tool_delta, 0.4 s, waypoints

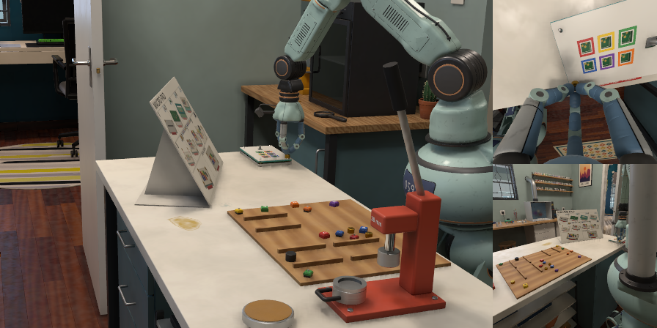R 139 540 2171, 1 100 0, 41 0 91, 4, tips 0 -10 146, 9 5 146, -8 5 146. Base. Camera 590, 1 26 96, 100 -2 0

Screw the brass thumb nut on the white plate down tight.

R500500502500501396501t500500500i500500500m500500500
